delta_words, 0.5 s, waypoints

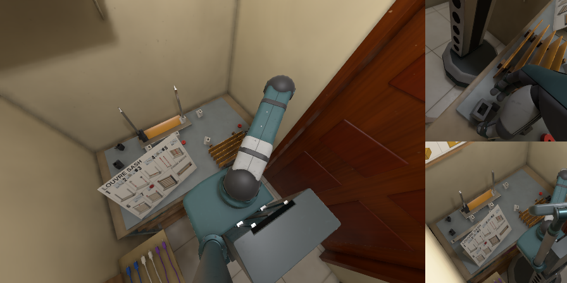R 336 830 555, 37 93 6, -74 33 -59, 51, tips 15 14 124, 24 80 126, 6 80 125. Base. Camera 1695, 0 86 51, 100 0 0

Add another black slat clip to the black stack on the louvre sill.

R right 7 down 30 near 4 cw 1 close 2t500503500i500497500m500497500 B500500500
